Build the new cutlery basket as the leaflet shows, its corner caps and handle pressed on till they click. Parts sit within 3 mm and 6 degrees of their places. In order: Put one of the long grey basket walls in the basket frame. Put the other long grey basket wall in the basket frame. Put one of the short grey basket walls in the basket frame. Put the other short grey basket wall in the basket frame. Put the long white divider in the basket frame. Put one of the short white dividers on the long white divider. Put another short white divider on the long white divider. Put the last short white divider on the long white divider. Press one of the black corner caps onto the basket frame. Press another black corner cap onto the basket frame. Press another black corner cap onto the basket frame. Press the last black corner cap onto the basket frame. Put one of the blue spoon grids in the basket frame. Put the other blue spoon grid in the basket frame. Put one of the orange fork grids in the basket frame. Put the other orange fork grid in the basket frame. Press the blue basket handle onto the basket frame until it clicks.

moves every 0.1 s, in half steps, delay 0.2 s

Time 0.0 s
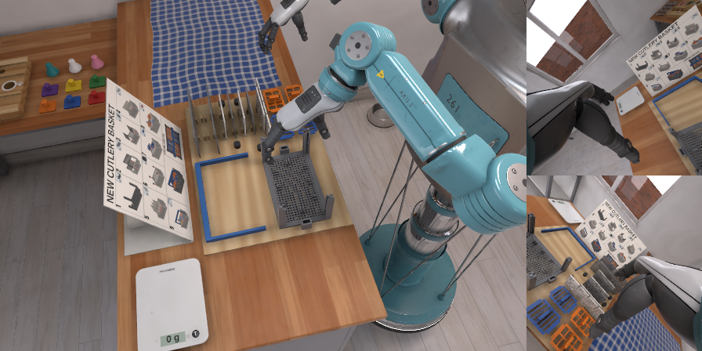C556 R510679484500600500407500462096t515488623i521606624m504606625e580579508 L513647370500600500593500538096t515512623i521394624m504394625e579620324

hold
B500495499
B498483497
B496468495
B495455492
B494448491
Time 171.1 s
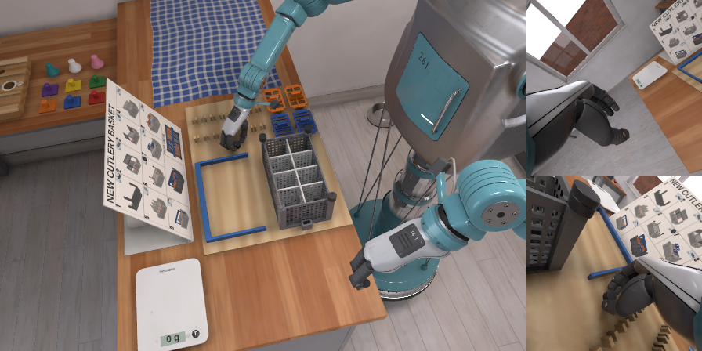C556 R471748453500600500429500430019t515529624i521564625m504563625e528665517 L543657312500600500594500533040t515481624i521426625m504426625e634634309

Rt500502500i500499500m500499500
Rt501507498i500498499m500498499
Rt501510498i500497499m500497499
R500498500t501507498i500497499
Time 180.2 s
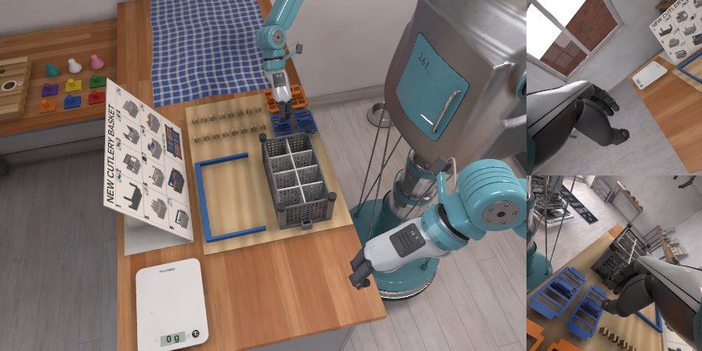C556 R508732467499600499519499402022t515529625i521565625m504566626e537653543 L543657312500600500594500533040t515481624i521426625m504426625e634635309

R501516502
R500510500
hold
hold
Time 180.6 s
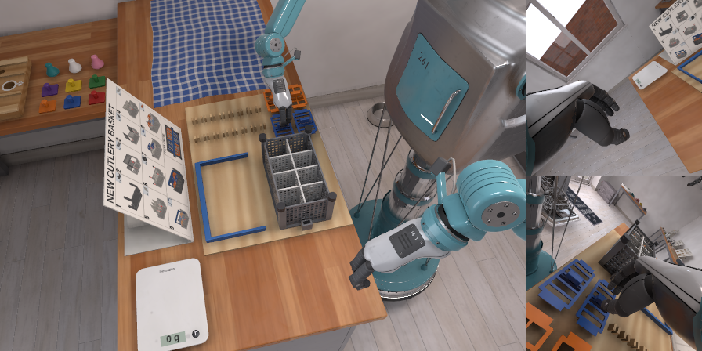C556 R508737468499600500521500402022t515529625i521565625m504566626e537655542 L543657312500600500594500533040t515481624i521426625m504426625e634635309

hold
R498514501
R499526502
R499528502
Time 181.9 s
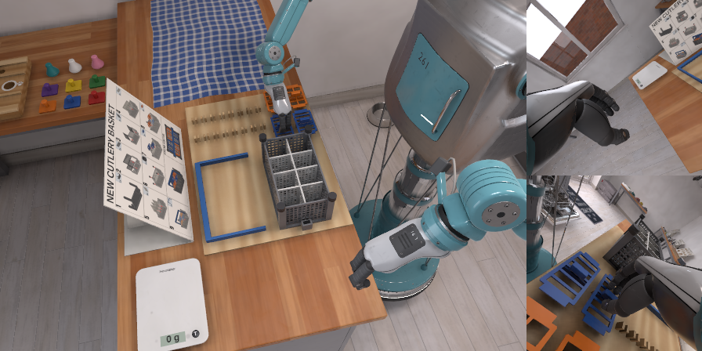C556 R507743468499600500521500402022t515529625i521565625m504565626e536659540 L543657312500600500594500533040t515481624i521426625m504426625e634635309

Rt500505500i500495500m500494500
Rt500506500i500495500m500494500
Rt500500499i500495500m500494499
Rt500500499i500495500m500500499
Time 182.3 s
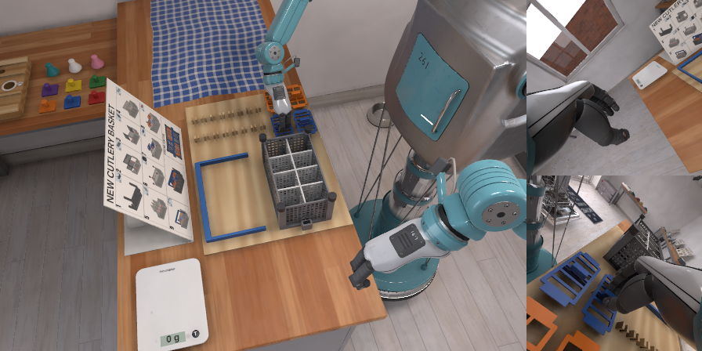C556 R507743468499600500521500402010t515534625i521559625m504558626e536659540 L543657312500600500594500533040t515481624i521426625m504426625e634635309

Rt500507498i500498499m500497498
Rt501514496i500497498m500496498
Rt502519495i499493497m500494498
R500490500i499491497
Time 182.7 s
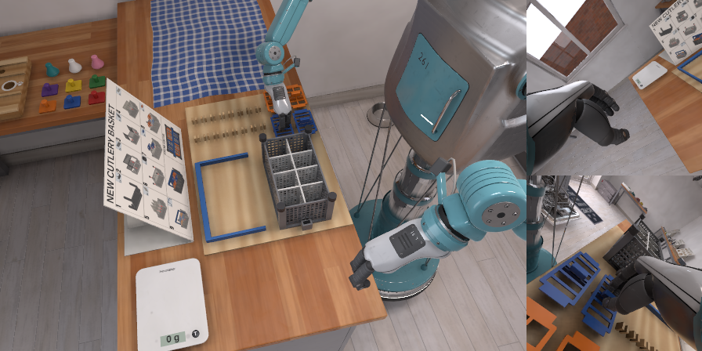C556 R507743468499600500521500402008t515534625i521557626m504557625e536659540 L543657311500600500594500533040t515481624i521426625m504426625e634635309

R500472500
R499444496m501492497
R501416489i500490496e499456517
R506400477e499450517
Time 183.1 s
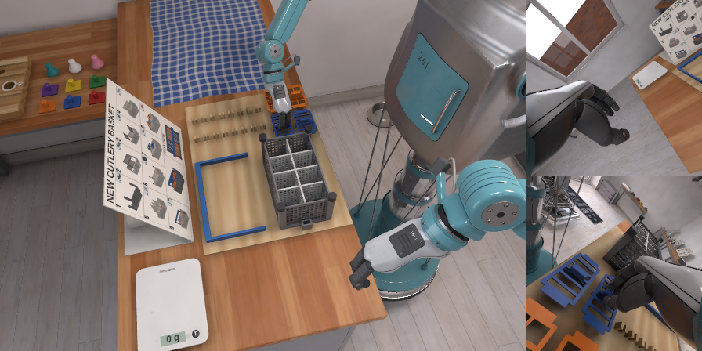C556 R507739468499600500521500402006t515536625i521557626m504557626e537656541 L543657311500600500594500533040t515481624i521426625m504426625e634635309

R512400461e493458504
R519412443e484468488
R525428422e475476472
R530446408e465482452
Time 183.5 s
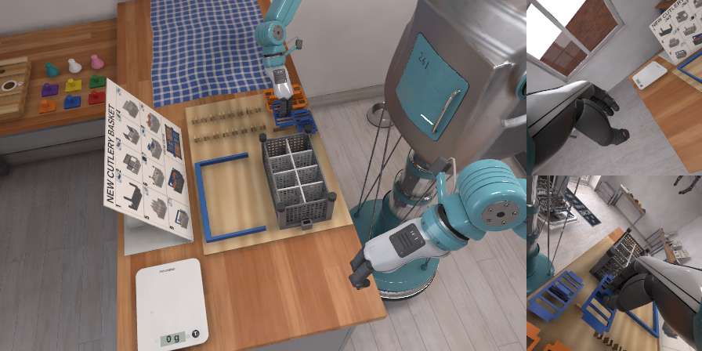C556 R509719462499600500520500402006t516536625i522557625m504556626e535647542 L543657312500600500594500533040t515481624i521426625m504426625e634635309

R531466399e461490436
R531484399e464498431
R529496404e466500426
R525510422e475508434
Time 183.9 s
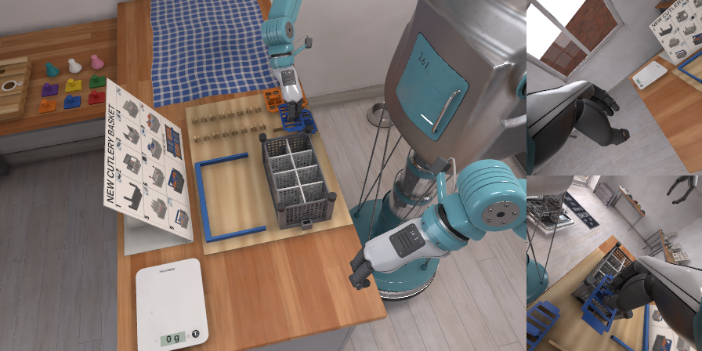C556 R515709443499600500521500402006t516536625i522557625m504556626e527644530 L543657312500600500594500533040t515481624i521426625m504426625e634634309

R517524445e484512451
R511528468498500499500t500517494
R504526486
R501520496
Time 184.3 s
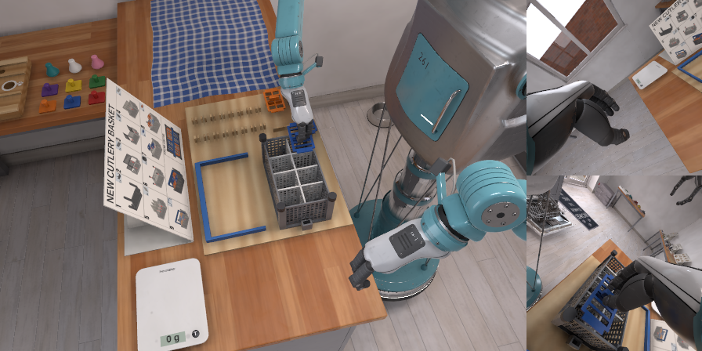C556 R520712428500600500521500402006t516536625i522557625m504556626e523646519 L543657311500600500594500533040t515481624i521426625m504426625e633635309

R500512500
R500506500
hold
R500502500
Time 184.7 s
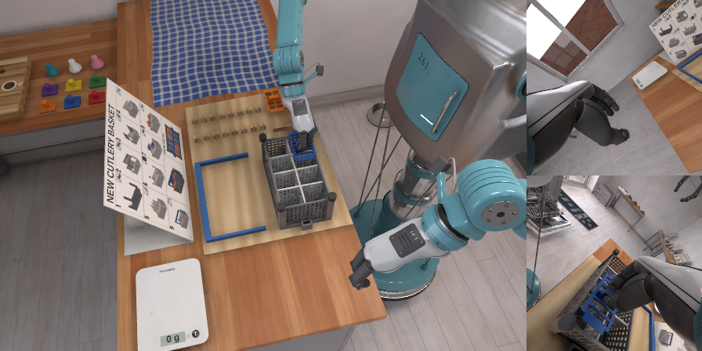C556 R521716427500600499521499402006t516536625i522557625m504556626e523648518 L543657312500600500594500533040t515481624i521426625m504426625e633635309

hold
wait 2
R500502500
R500506500502498501500
R500510500
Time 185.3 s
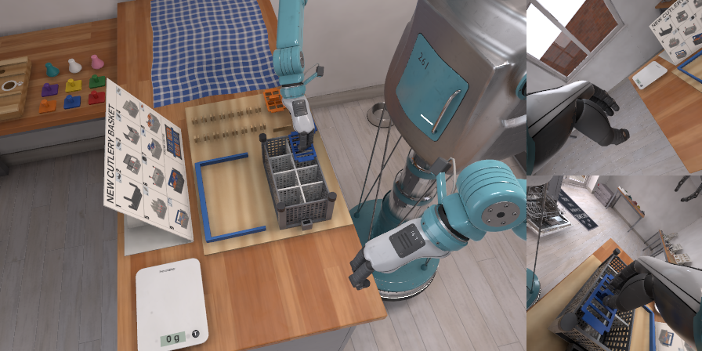C556 R521716427500600499521499402006t516536625i522557625m504556626e523648518 L543657312500600500594500533040t515481624i521426625m504426625e633635309

R499510498502496501500
R499510498
R500510500502496501500
R498510501
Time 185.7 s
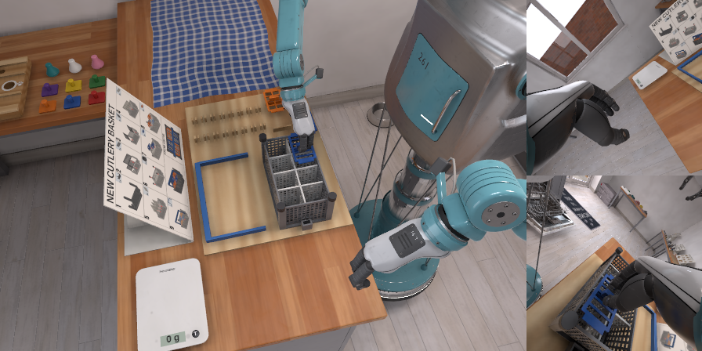C556 R520718426499600501523501403006t516536625i522557625m504556626e523649516 L543657311500600500594500533040t515481624i521426625m504426625e634635309

R498510501
R500510500
R502510499
R500510500
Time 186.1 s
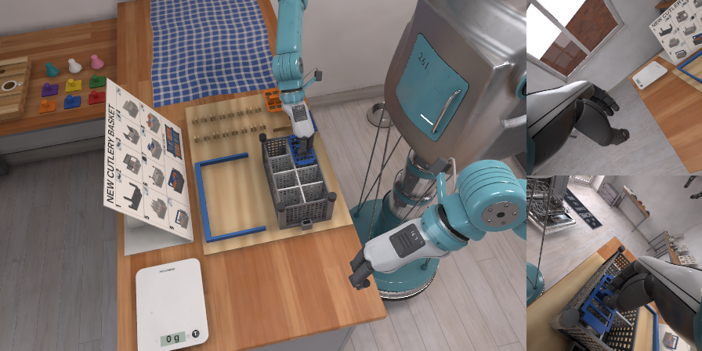C556 R520721427499600502524502403006t516536625i522557625m504556626e523650516 L543657312500600500594500533040t515481624i521426625m504426625e633635309

R500510500
R500510500
R500510500
R500508500
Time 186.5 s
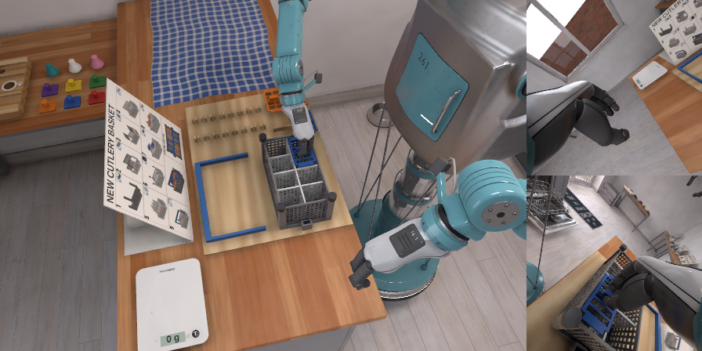C556 R520723427499600502524502403006t516536625i522557625m504556626e523651515 L543657312500600500594500533040t515481624i521426625m504426625e633635309

R500500500
hold
hold
hold
hold
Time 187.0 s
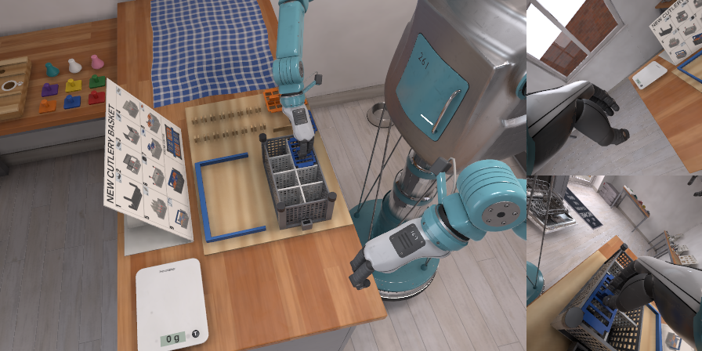C556 R520723427499600502524502403006t516536625i522557625m504556626e523652515 L543657312500600500594500533040t515481624i521426625m504426625e633635309

hold
Rt500516495i499491497m500494497
Rt500508498i499496499m500497499
Rt500499500i501500500m501500500
Ri500501500m500501500
Rt500499500i500502500m500502500
Rt500499500i500502500m500503500
Rt500497500i500503500m500504500
